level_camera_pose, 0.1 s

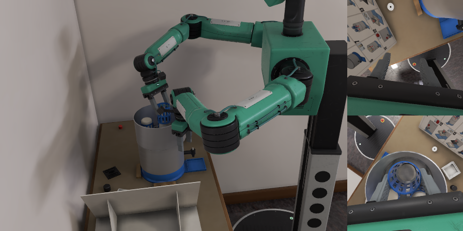R -96 769 1367, 29 93 -24, -64 0 -77, 58. L -9 842 1202, 0 100 1, 49 -1 87, 58. Base. Camera 1150, -3 51 86, 100 6 0
R476692592529593476436500423058 L498711551500600501549499587058 B500500500

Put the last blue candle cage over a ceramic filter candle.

R476700592529593476436500423048 L498711551500600500549500587058
